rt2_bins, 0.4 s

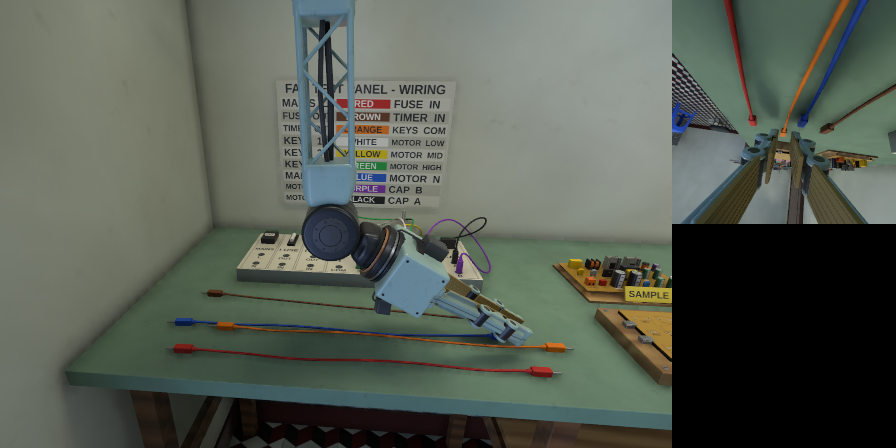R 116 -513 46, -87 -3 -50, 3 -100 0, 20. Base. Camera 361 2 416, 7 -93 -36, -100 -8 1

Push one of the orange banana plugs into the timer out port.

0 89 127 124 128 128 125 226 128 128 128
